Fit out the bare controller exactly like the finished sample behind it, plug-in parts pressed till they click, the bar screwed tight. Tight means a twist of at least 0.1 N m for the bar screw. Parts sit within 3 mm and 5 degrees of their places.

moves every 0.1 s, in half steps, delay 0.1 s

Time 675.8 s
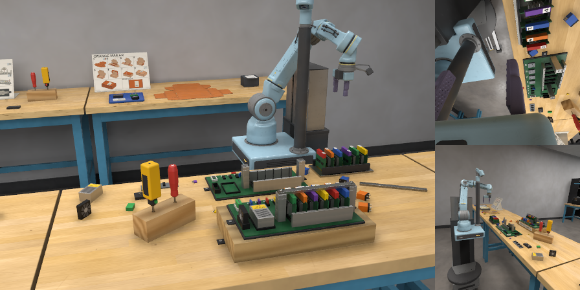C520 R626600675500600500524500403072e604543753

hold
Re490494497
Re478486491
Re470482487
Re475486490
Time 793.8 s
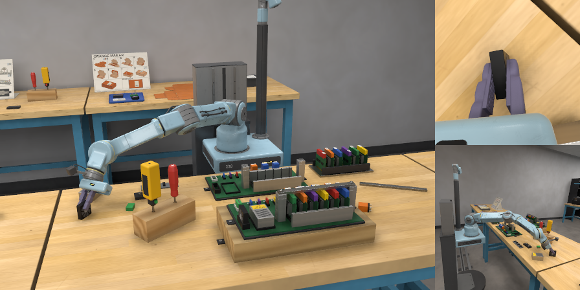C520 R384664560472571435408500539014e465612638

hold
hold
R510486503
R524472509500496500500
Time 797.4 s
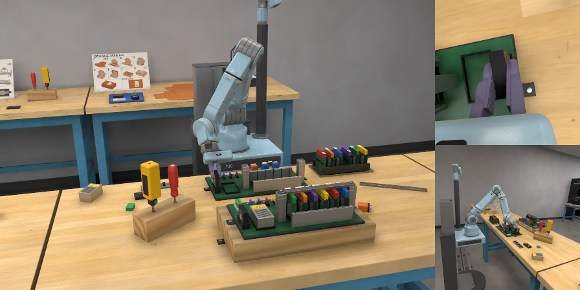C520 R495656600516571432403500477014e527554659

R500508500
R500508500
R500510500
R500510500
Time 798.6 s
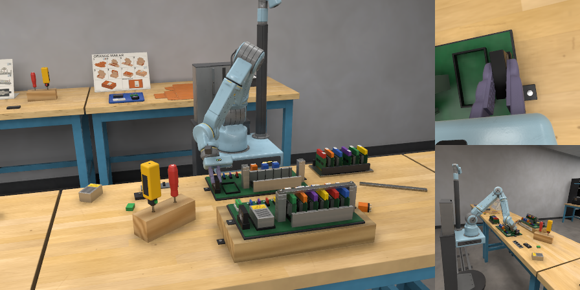C520 R495661600516571432403500477014e527558655

hold
hold
R500502500
R500500500500498500513
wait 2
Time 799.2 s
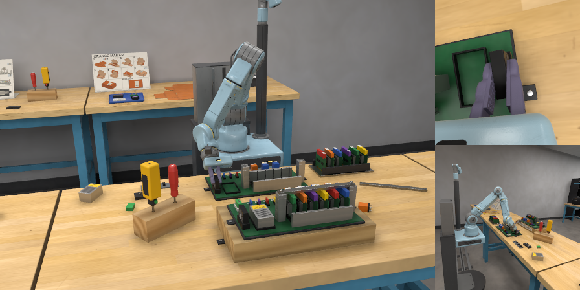C520 R495662600517571432403500477016e527558655

R500498500
hold
R496496499
R492492501
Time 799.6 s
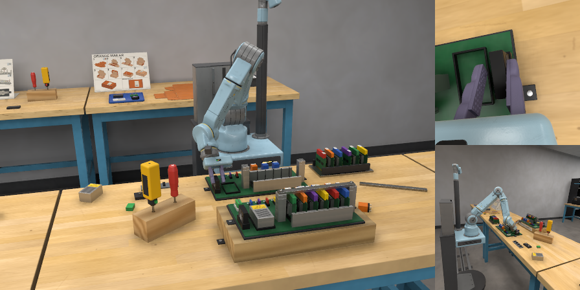C520 R495661600517571432403500476027e527558655

R493484505
R496476508
R500470511
R493468511500502500500
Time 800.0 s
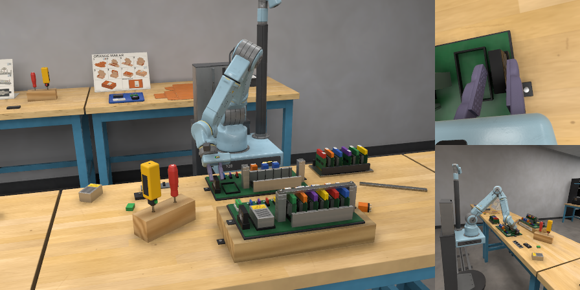C520 R493658601517571432403500476027e526555658

R467476509502504499500
R436484505504508501529
R410488502504512501500
R399486501504512501500
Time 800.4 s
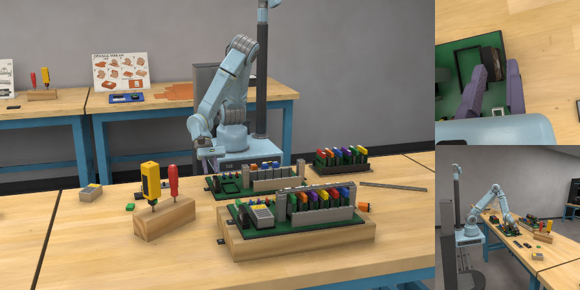C520 R486653603515572432402500480027e521551662

R393490503504512501500
R391494504504514501500e453516480
R389496505504514501500e453522476
R395498503504512501500e450524479
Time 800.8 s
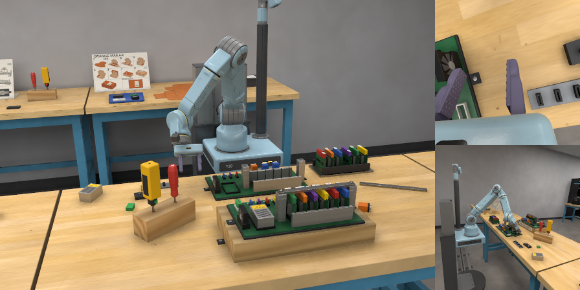C520 R466651603509574433401501488056e510553659

R391500504504514501500
R391500502504514501500
R391500504504514501500
R391500504504514501500
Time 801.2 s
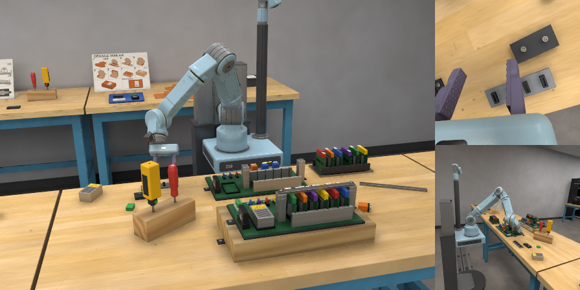C520 R439650604501576436400501499056e499559654

R393502503504514501500
R393502503504514501500
R391504504504514501500
R391506504504514501500
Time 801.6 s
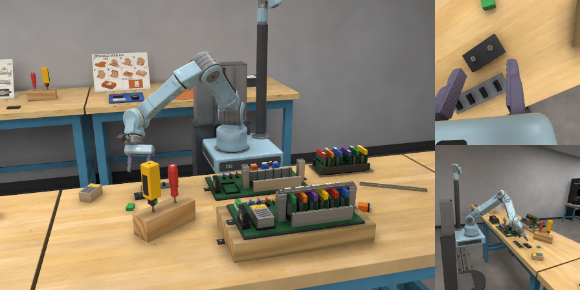C520 R416651604495579439400501510056e485567651

R395514503504512501500
R398520504504512501500
R410522502502512499500e440560493
R424518501502510499500
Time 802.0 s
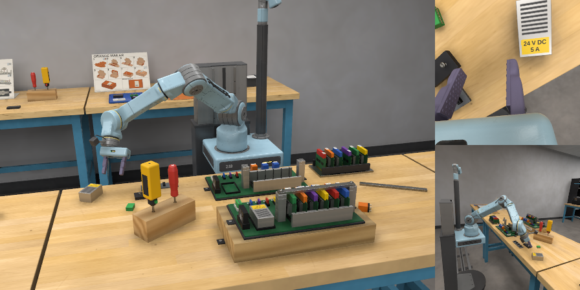C520 R392653605489581443402500519056e470578649

R443514501503508501500
R461510503
R483504500
hold
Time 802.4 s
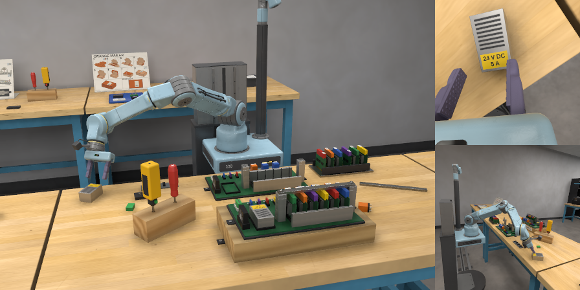C520 R379657606486582445403500525056e461587649

hold
R500500500
R499502498
R497512492500502500500
R497524484
